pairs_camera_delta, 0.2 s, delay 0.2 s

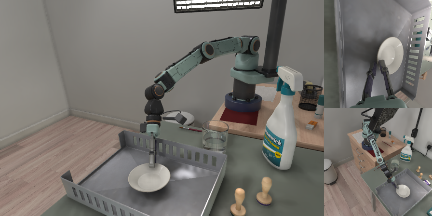R -26 150 610, -2 98 -21, -12 -21 -97, 10. Camera 412, -5 -92 -39

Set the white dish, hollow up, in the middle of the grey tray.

position x=+0 y=+2 z=+1 rotation rx=-0.1 ry=+0.0 rz=+0.0 grip=-10
